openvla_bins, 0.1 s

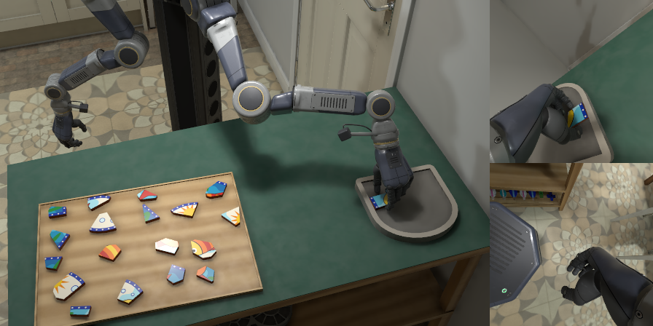R -576 -95 2055, 28 19 94, -39 92 -7, 32, tips 15 23 124, 21 70 125, 4 70 125, -12 70 122, -28 73 109. L 343 86 1448, 1 68 73, -32 -69 65, 27, tips 14 -17 124, 15 -75 125, 6 -44 74, -10 -41 65, -21 -40 59. Base. Camera 1984, -2 -68 -74

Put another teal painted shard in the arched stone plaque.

128 128 128 128 128 128 84 128 128 128 128 128 128 128 128 128 128 128 128 128 128 128 127 125 125 128 128 128 72 129 129 128 128 127 128 128 128 128 128 128 128 128 128 128 128 128 128
